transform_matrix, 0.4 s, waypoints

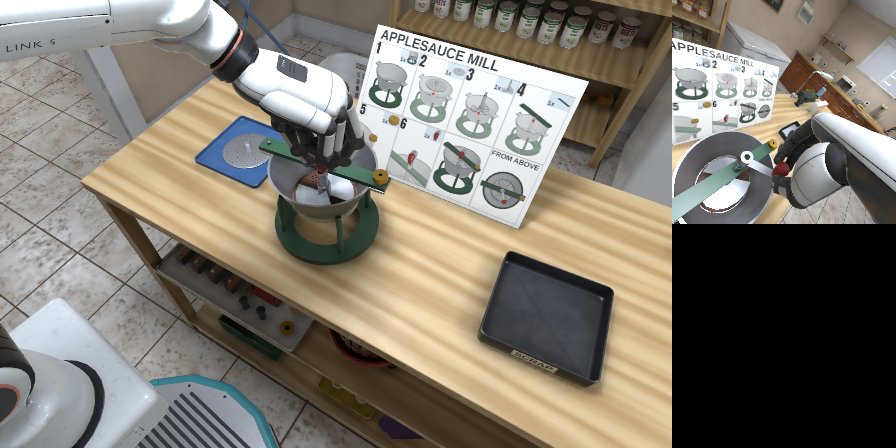R 578 -126 261, 3 -4 -100, 60 -80 5, 15, tips 21 49 176, 34 86 177, 9 86 177, -14 58 84, -30 58 76. Base. Camera 212 -464 729, 46 40 -79, 62 -79 -3
matrix: 0.803 0.595 0.033 0.578 0.596 -0.802 -0.042 -0.126 0.002 0.053 -0.999 0.261; gripper: 0.015; thumb: 0.021 0.049 0.176; index: 0.034 0.086 0.177; middle: 0.009 0.086 0.177; ring: -0.014 0.058 0.084; little: -0.030 0.058 0.076
base: 0.000 0.000 0.000

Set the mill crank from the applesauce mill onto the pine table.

matrix: 0.803 0.596 0.032 0.556 0.597 -0.801 -0.041 -0.073 0.001 0.053 -0.999 0.273; gripper: 0.000; thumb: 0.023 0.072 0.168; index: 0.032 0.075 0.174; middle: 0.008 0.075 0.173; ring: -0.015 0.060 0.080; little: -0.030 0.059 0.073
